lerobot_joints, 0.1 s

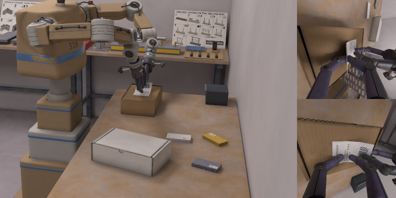R joints 103 15 -109 98 -47 1 82, 428 -15 103, 15 42 -89, -7 91 41, 12, tips 0 -15 146, 0 14 147. L joints 99 31 -125 94 -11 23 -105, 430 52 103, 0 -77 -64, 0 -64 77, 0, tips 0 7 145, 0 -3 145. Torso joints 446. Base. Camera 785 -2033 786, -15 93 -34, 98 17 3
{"right_j1.pos": 102.6, "right_j2.pos": 14.6, "right_j3.pos": -108.9, "right_j4.pos": 97.6, "right_j5.pos": -46.6, "right_j6.pos": 1.3, "right_j7.pos": 82.3, "right_grip.pos": 9, "right_thumb_x.pos": 0.0, "right_thumb_y.pos": -14.6, "right_thumb_z.pos": 145.9, "right_index_x.pos": 0.0, "right_index_y.pos": 13.6, "right_index_z.pos": 146.7, "left_j1.pos": 99.0, "left_j2.pos": 31.1, "left_j3.pos": -124.6, "left_j4.pos": 94.5, "left_j5.pos": -10.8, "left_j6.pos": 22.8, "left_j7.pos": -105.4, "left_grip.pos": 0, "left_thumb_x.pos": 0.0, "left_thumb_y.pos": 6.7, "left_thumb_z.pos": 144.5, "left_index_x.pos": 0.0, "left_index_y.pos": -3.3, "left_index_z.pos": 144.6, "t1.pos": 446.1, "forward.pos": 0.0, "left.pos": 0.0, "turn_left.pos": 0.0}

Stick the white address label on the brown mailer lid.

{"right_j1.pos": 100.9, "right_j2.pos": 14.6, "right_j3.pos": -109.6, "right_j4.pos": 97.2, "right_j5.pos": -45.6, "right_j6.pos": -0.1, "right_j7.pos": 81.2, "right_grip.pos": 10, "right_thumb_x.pos": 0.0, "right_thumb_y.pos": -15.1, "right_thumb_z.pos": 146.3, "right_index_x.pos": 0.0, "right_index_y.pos": 13.6, "right_index_z.pos": 146.7, "left_j1.pos": 98.9, "left_j2.pos": 31.0, "left_j3.pos": -124.6, "left_j4.pos": 94.5, "left_j5.pos": -10.8, "left_j6.pos": 22.8, "left_j7.pos": -105.4, "left_grip.pos": 0, "left_thumb_x.pos": 0.0, "left_thumb_y.pos": -1.3, "left_thumb_z.pos": 140.5, "left_index_x.pos": 0.0, "left_index_y.pos": 8.7, "left_index_z.pos": 139.6, "t1.pos": 446.0, "forward.pos": -0.1, "left.pos": 0.2, "turn_left.pos": 0.0}
